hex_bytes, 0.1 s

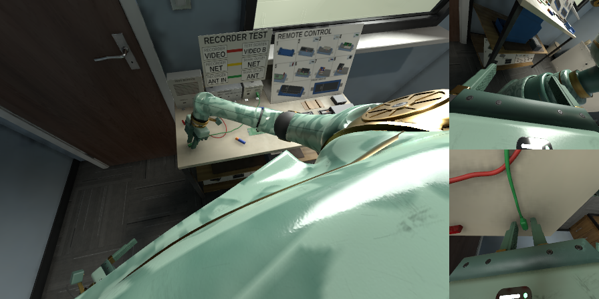R -146 571 340, -37 90 -23, 56 1 -83, 27. L -285 615 -65, 58 40 71, 81 -41 -42, 110. Base. Camera 1386, 0 88 48, 100 0 0

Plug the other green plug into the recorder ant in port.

800800800800800800FFE800800800800800800000800800800
